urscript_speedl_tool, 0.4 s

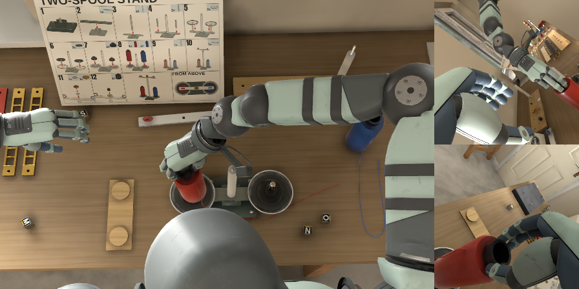R -70 940 292, 1 100 0, -96 1 -28, 25, tips 12 22 104, 20 60 106, 5 59 105, -8 36 47. L -261 799 299, 41 91 10, -88 42 -21, 45, tips 13 -11 105, 18 -68 106, 3 -68 106, -10 -69 102. Base. Camera 1935, -1 94 35, 100 1 0

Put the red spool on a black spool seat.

speedl(in_tool([-0.002, 0.004, 0.015, 0.00, 0.00, 0.00]), a=5) # right
rq_move(222) # right
set_thumb([0.000, 0.000, 0.000]) # right
set_index([0.000, 0.000, 0.000]) # right
set_middle([0.000, 0.000, 0.000]) # right
set_ring([0.000, 0.000, 0.000]) # right
speedl(in_tool([0.000, 0.000, 0.000, 0.00, 0.00, 0.00]), a=5) # left
rq_move(111) # left
set_thumb([0.000, 0.000, 0.000]) # left
set_index([0.000, 0.000, 0.000]) # left
set_middle([0.000, 0.000, 0.000]) # left
set_ring([0.000, 0.000, 0.000]) # left
set_base([0.000, 0.000, 0.000])
